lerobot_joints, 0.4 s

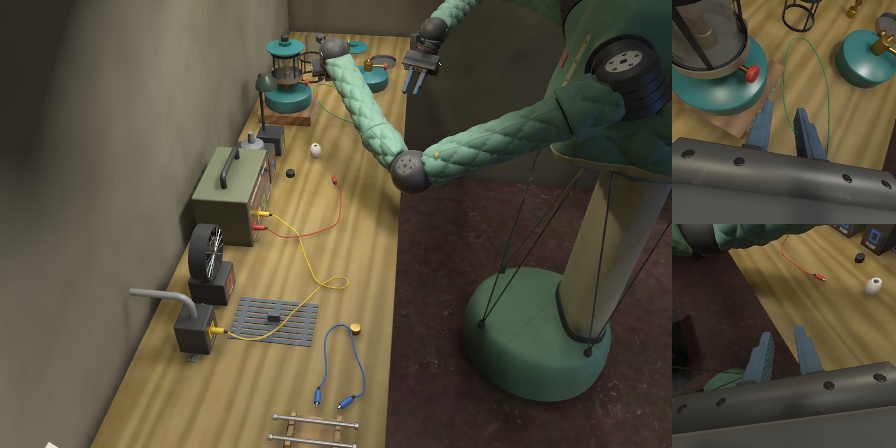R joints 71 69 -83 139 -105 37 2, 565 -136 219, 29 72 -63, 93 -37 0, 26. L joints 58 4 -57 81 -121 66 -11, 856 -293 172, 22 -66 -72, -95 -32 0, 26. Torso joints 702. Base. Camera 608 1474 1037, 9 -75 -65, -99 -12 0
{"right_j1.pos": 70.6, "right_j2.pos": 69.2, "right_j3.pos": -82.7, "right_j4.pos": 138.9, "right_j5.pos": -105.1, "right_j6.pos": 36.9, "right_j7.pos": 2.5, "right_grip.pos": 23, "left_j1.pos": 58.1, "left_j2.pos": 4.2, "left_j3.pos": -57.4, "left_j4.pos": 81.3, "left_j5.pos": -120.7, "left_j6.pos": 66.1, "left_j7.pos": -10.9, "left_grip.pos": 23, "t1.pos": 702.1, "forward.pos": 0.0, "left.pos": 0.0, "turn_left.pos": 0.0}

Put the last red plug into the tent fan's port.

{"right_j1.pos": 70.6, "right_j2.pos": 69.3, "right_j3.pos": -82.7, "right_j4.pos": 138.9, "right_j5.pos": -105.0, "right_j6.pos": 36.9, "right_j7.pos": 2.3, "right_grip.pos": 23, "left_j1.pos": 56.3, "left_j2.pos": 8.4, "left_j3.pos": -56.8, "left_j4.pos": 86.0, "left_j5.pos": -119.6, "left_j6.pos": 66.2, "left_j7.pos": -11.0, "left_grip.pos": 23, "t1.pos": 702.1, "forward.pos": 0.0, "left.pos": 0.2, "turn_left.pos": 0.0}
